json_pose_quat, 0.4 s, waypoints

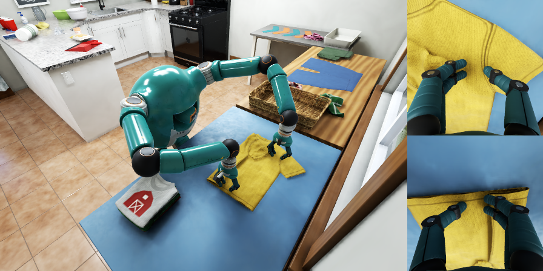R 505 -106 806, 0 -1 -100, -100 0 0, 31, tips 0 -24 145, 12 24 147, -12 23 147. L 588 211 808, 0 1 -100, 100 0 0, 30, tips 0 24 145, 12 -23 147, -12 -23 147. Base. Camera 799 -546 1574, -52 54 -66, 74 68 -3
{"right": {"position": [0.505, -0.106, 0.806], "rotation": [0.003, 0.706, -0.709, 0.005], "gripper": 0.031, "thumb": [0.000, -0.024, 0.145], "index": [0.012, 0.024, 0.147], "middle": [-0.012, 0.023, 0.147]}, "left": {"position": [0.588, 0.211, 0.808], "rotation": [0.003, -0.707, -0.707, -0.004], "gripper": 0.030, "thumb": [0.000, 0.024, 0.145], "index": [0.012, -0.023, 0.147], "middle": [-0.012, -0.023, 0.147]}, "base": [0.000, 0.000, 0.000]}

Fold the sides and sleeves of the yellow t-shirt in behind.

{"right": {"position": [0.520, -0.107, 0.815], "rotation": [0.003, 0.706, -0.708, 0.006], "gripper": 0.030, "index": [0.012, 0.023, 0.147]}, "left": {"position": [0.603, 0.211, 0.818], "rotation": [0.000, -0.707, -0.707, -0.005], "middle": [-0.012, -0.023, 0.146]}}
